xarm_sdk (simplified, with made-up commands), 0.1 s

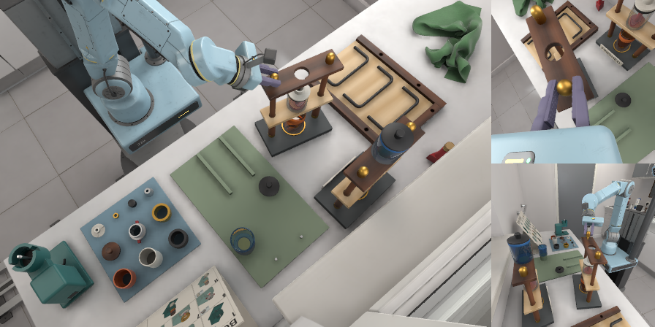R 493 291 336, 38 71 -59, 88 -47 0, 20. Base. Camera 853 -21 1055, -31 18 -93, 61 79 -5
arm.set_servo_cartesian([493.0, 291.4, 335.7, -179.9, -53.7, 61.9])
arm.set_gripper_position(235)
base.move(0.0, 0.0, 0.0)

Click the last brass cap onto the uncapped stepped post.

arm.set_servo_cartesian([492.8, 290.4, 327.6, -179.7, -53.8, 61.6])
arm.set_gripper_position(0)
